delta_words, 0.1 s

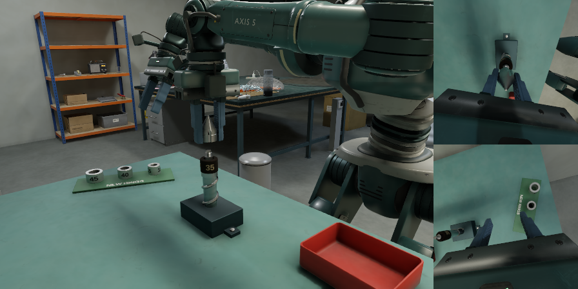R -168 122 756, -39 87 -30, -60 0 80, 59. L -20 150 571, -1 100 -1, 90 1 44, 31. Base. Camera 333, -1 28 96, 100 3 0

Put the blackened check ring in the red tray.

R right 7 near 9 ccw 1 L right 3 up 27 near 23 close 30 B500500500
